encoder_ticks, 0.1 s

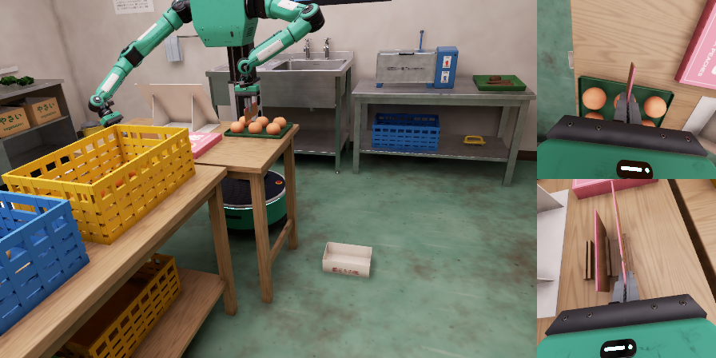R joints 46 39 -65 41 -64 70 70, 641 -362 855, -1 66 -75, 100 2 -1, 2. L joints 78 54 -114 111 68 -62 65, 485 287 954, 0 0 -100, 1 -100 0, 2. Torso joints 850. Base. Camera 2133 1019 1435, -84 -33 -43, -34 94 -7
2575,2487,1303,2514,1324,2846,2839,2,2931,2659,754,3308,2823,1342,2786,2,850,0,0,2048

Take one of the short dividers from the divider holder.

2575,2491,1292,2531,1308,2828,2858,0,2931,2659,753,3309,2823,1342,2786,0,850,0,0,2048
